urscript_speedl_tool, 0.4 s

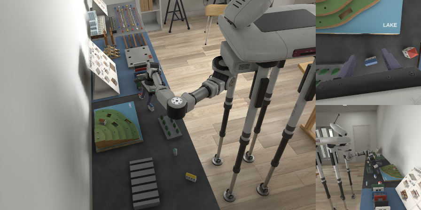R -159 985 1123, -31 94 -16, -46 0 89, 68. Base. Camera 1084, -5 68 73, 100 8 0

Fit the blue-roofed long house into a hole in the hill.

speedl(in_tool([-0.073, 0.003, 0.013, 0.05, 0.02, -0.15]), a=5)
rq_move(98)
set_base([0.000, 0.000, 0.000])
